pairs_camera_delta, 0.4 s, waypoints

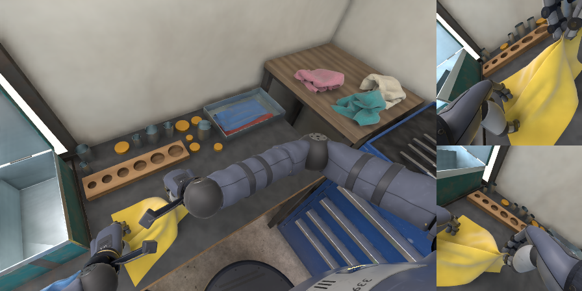R -120 147 582, -14 62 77, -51 -72 48, 0, tips 14 39 123, 24 52 125, 6 53 124, -10 43 56, -22 42 51. L -254 274 585, 2 54 84, 51 72 -47, 47, tips 15 -16 124, 23 -78 125, 6 -78 124, -10 -40 66, -21 -39 60. Base. Camera 665, 8 -60 -80

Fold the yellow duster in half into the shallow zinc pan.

R: position x=-1 y=+0 z=+0 thumb thumb_x=+3 thumb_y=+16 thumb_z=-6 index index_x=-2 index_y=-9 index_z=-4 middle middle_x=+0 middle_y=-7 middle_z=-3 ring ring_x=+1 ring_y=-1 ring_z=+0 little little_x=+1 little_y=-1 little_z=+1 | L: position x=+0 y=+3 z=+3 rotation rx=-0.2 ry=+0.0 rz=-0.1 grip=-9 thumb thumb_x=+0 thumb_y=-7 thumb_z=+1 index index_x=+0 index_y=+8 index_z=+0 middle middle_x=+1 middle_y=+7 middle_z=+1 ring ring_x=+0 ring_y=+0 ring_z=-1 little little_x=+0 little_y=+1 little_z=+0 | base forward=+0 left=+0 turn_left=+0.0
